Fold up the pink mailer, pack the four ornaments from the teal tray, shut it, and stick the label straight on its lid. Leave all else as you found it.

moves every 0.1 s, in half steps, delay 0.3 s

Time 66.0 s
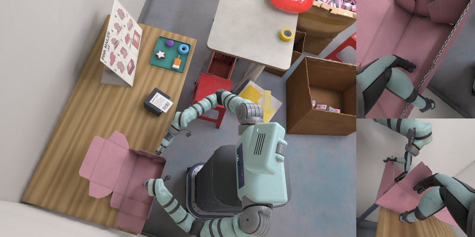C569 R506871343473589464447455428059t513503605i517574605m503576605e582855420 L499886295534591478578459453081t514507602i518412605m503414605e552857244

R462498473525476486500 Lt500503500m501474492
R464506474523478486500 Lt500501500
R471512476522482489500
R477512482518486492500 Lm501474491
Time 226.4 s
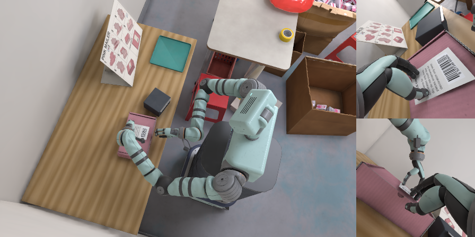C569 R503874364433574502427433517016t513525605i518554605m504554605e568853432 L467873371501600501504501400036t513485605i517436605m504437605e512841293

R492510503 L512510499497502500500
Rm500501500 L529512499500502503500m500491502
L541514495
Rm500503501 L544514493499500498500t501500500e519528482
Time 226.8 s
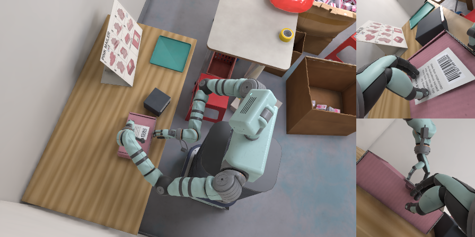C569 R500880365433574502428433517016t513525605i518554605m504553605e568853431 L467873371501600501504501400036t513485605i517436605m503436606e512841293

Rm500504502 L546512492m501498501
L547512491t502497500i500501501m501502500
L546512489t502492499i500504500m501506499
Rm499504502 L543512489t502486497i500508499m501508498
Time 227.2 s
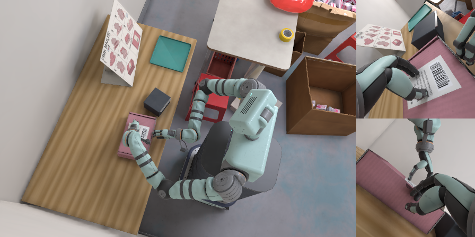C569 R500881365432574502428433517015t513525605i518554605m504552604e568853431 L475873370499600503504503400039t511485604i517436605m503429606e515846288

Rm499505502 L542512490t503487497i500509498m501508498
Rm499505501 L542510490t502495499i500505499
L533508491t501503501i500499500m500503500
L517506496t500507502i501496501m500501501
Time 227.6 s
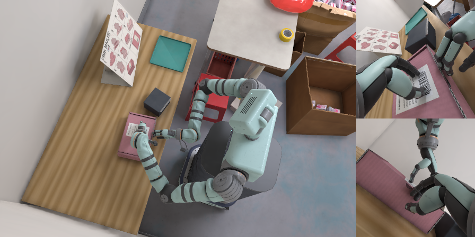C569 R500881365432574502428433517016t513525605i518554605m504553605e568853431 L484873368499600502504502400025t511475603i517441604m503435604e518849283

Rm500505501 Lt500514502i501490502m500498502
Lt500516503i501489502m500497503
Rm500506502 Lt500517503m500496503
Lt500515502i500492501
